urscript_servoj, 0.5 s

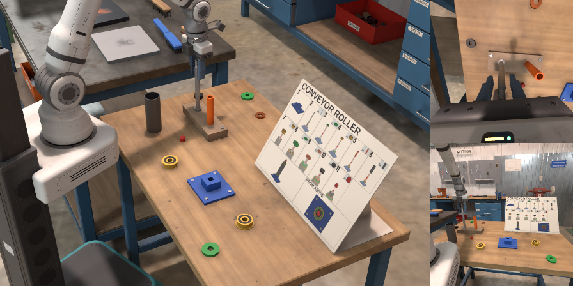R joints 13 22 116 0 43 0, 510 -103 971, 0 0 -100, -22 -98 0, 33. Torso joints 515. Camera -757 -1294 1943, 61 54 -59, 66 -75 0
servoj([0.2252, 0.3830, 2.0161, -0.0020, 0.7462, -0.0009])
rq_move(179)
set_torso([0.515])

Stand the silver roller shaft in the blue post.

servoj([0.2253, 0.3860, 2.0157, -0.0022, 0.7437, -0.0011])
rq_move(253)
